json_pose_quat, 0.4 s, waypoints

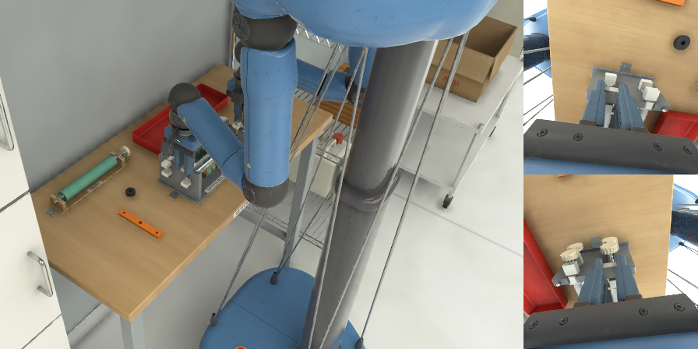R 329 -136 949, 0 1 -100, -100 0 0, 19. L 329 133 947, 0 0 -100, 100 0 0, 19. Base. Camera -388 1014 1992, 35 -64 -68, -83 -55 9
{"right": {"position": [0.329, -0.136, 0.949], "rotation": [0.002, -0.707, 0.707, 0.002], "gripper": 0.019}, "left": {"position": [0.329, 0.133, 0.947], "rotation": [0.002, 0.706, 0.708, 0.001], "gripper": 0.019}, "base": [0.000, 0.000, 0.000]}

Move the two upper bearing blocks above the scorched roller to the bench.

{"right": {"position": [0.324, -0.193, 0.942], "rotation": [0.050, -0.706, 0.705, 0.049], "gripper": 0.009}, "left": {"position": [0.329, 0.180, 0.933], "rotation": [0.040, 0.705, 0.707, -0.039], "gripper": 0.009}}
